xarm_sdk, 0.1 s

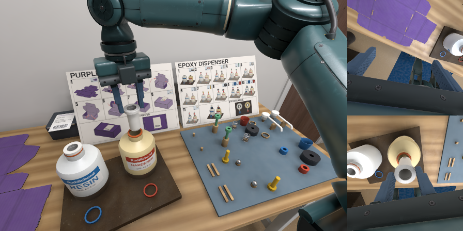R 469 -33 271, 0 0 -100, 13 -99 0, 41. L 412 442 423, 0 0 -100, 16 -99 0, 110. Base. Head -19 36. Camera 112 -28 488, 76 -26 -59, -32 -95 0
right.set_servo_cartesian([468.7, -33.1, 270.6, 179.8, -0.1, 7.4])
right.set_gripper_position(317)
left.set_servo_cartesian([411.8, 442.2, 422.9, -179.9, 0.2, 9.4])
left.set_gripper_position(850)
base.move(0.0, 0.0, 0.0)
head.move(-18.8, 36.5)

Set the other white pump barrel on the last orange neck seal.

right.set_servo_cartesian([467.2, -30.4, 269.4, 179.9, -0.1, 7.4])
right.set_gripper_position(256)
left.set_servo_cartesian([411.8, 442.1, 422.9, -179.9, 0.2, 9.4])
head.move(-18.7, 36.4)
